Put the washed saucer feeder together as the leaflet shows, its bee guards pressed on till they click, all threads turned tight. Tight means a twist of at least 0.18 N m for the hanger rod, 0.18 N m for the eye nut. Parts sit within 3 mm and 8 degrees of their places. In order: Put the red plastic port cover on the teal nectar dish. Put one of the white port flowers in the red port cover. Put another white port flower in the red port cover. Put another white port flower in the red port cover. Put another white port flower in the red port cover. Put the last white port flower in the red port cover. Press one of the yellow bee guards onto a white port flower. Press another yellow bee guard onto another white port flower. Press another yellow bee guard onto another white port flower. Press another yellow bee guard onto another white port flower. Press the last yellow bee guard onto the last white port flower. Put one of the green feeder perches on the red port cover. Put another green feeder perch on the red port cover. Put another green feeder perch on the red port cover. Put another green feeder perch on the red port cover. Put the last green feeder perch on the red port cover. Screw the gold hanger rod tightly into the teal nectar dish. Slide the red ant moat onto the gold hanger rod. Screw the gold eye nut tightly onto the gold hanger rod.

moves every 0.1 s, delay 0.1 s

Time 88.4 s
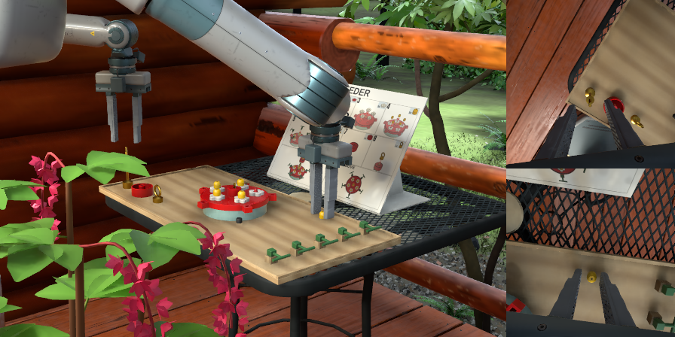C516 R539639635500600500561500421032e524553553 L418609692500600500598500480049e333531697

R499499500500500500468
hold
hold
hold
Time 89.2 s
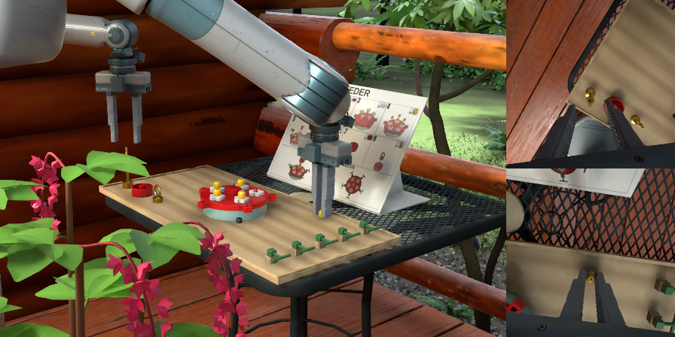C516 R538636635500600500561500421016e524552552 L418609692500600500598500480049e333531697

R463472512
R449475517
R443478519
R442480520
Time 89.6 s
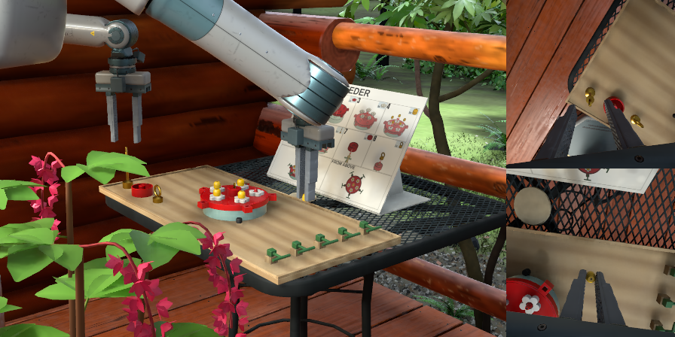C516 R527628639500600500561500421016e524553553 L418609692500600500598500480049e333531697

R444482518
R450484516
R458486513
R468489510
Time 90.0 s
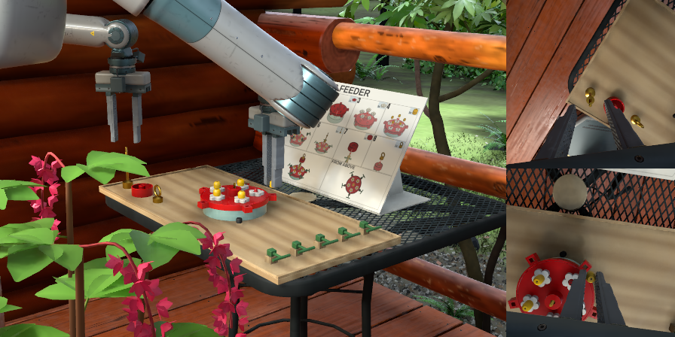C516 R509623645500600500561500421016e520555560 L418609692500600500598500480049e333531697

R476493508
R485498505
R491502502
hold
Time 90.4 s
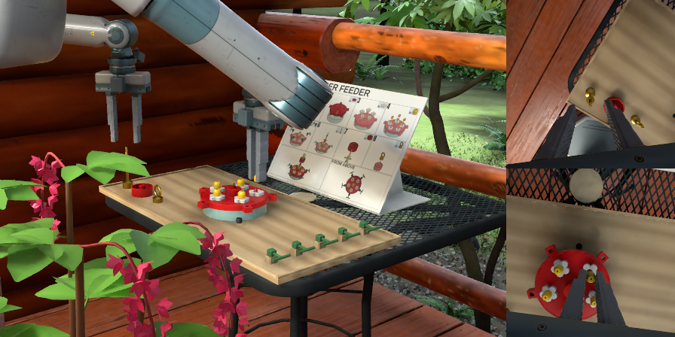C516 R501621648500600500561500421016e518557564 L418609692500600500598500480049e334531697

hold
hold
hold
R499504499
R498508498
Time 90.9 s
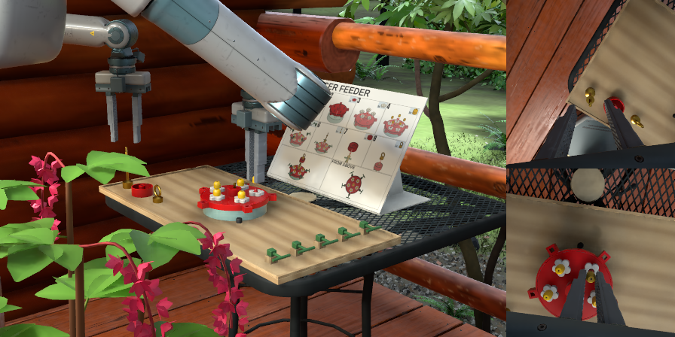C516 R501622648500600500561500421016e518557564 L418609692500600500598500480049e333531697

R498512498
R499512498
R499512499
R499511499
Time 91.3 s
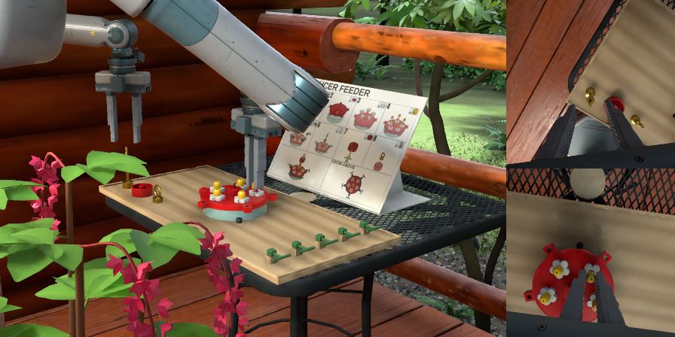C516 R500626648500600500561500421016e516559564 L418609692500600500598500480049e333531697

R499510499
R499510499
hold
hold
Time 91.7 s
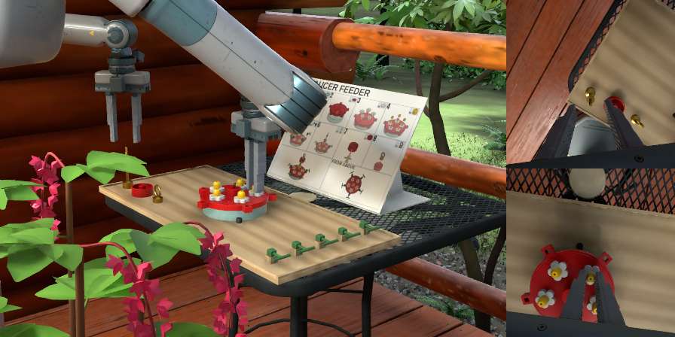C516 R500627648500600500561500421016e516559564 L418609692501600500598499480049e334531697

R499504499
R500500499500500500500
hold
R500499499
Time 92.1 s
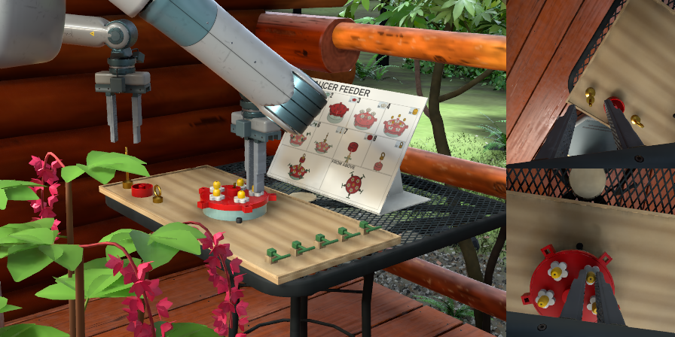C516 R500627648500600500561500421016e516559564 L418610692500600500598500480049e334531697

hold
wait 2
R499499499
R499499499500500500510
hold
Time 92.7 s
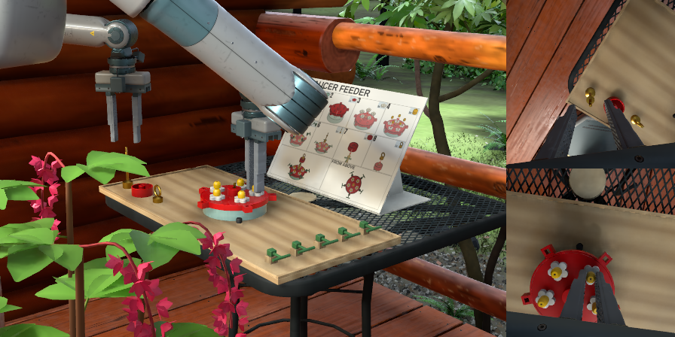C516 R500627648500600500561500421026e516559564 L418609692500600500598500480049e333531697

hold
hold
R500493499
R500483499
R501477489500494500500
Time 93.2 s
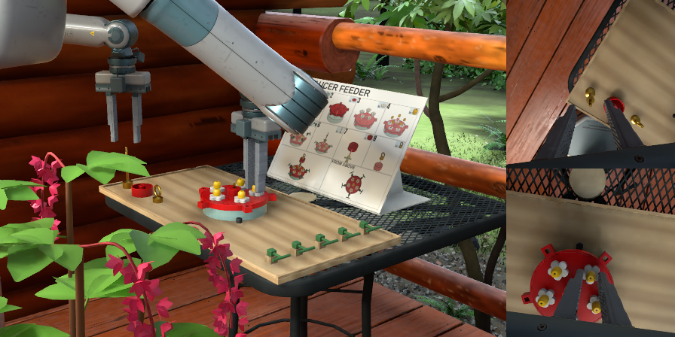C516 R500626648500600500561500421026e516559564 L418609692500600500598500480049e333531697

R502479471500483500500
R503487453500473500500
R504496440500466500500
R505501435500463500500
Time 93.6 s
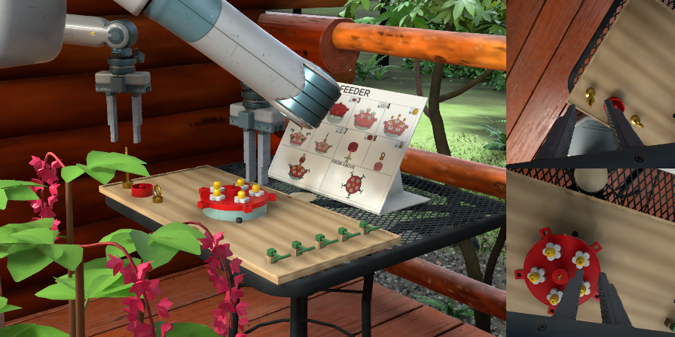C516 R502620638501600501576500435026e521555557 L418609692500600500598500480049e333531697

R505504434499461500500
R505505433499461501503
R505505434499461501500
R505505433499461501500
